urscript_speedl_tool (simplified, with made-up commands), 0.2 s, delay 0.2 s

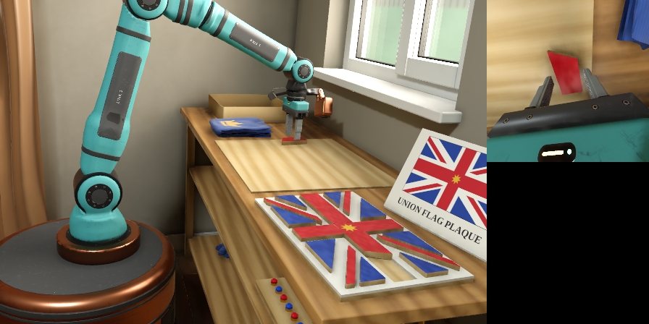R 195 413 1677, 0 100 0, -34 0 94, 58. Camera 1202, 2 30 95, 100 -5 0

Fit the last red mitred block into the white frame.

speedl(in_tool([-0.002, -0.001, 0.014, 0.00, 0.00, 0.00]), a=5)
rq_move(120)
